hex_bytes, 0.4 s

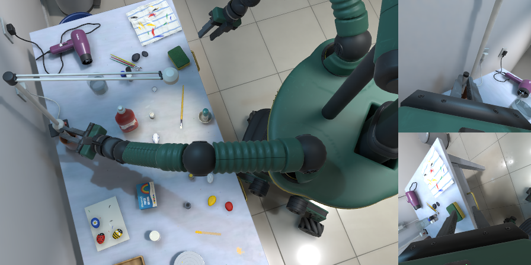R 33 1375 821, -54 84 -7, 83 55 11, 43. L -456 1337 416, -86 36 36, 38 0 92, 14. Base. Camera 1573, 0 95 30, 100 0 0

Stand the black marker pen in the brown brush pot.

8008008008008008009B7700801864800800800E9A800800800
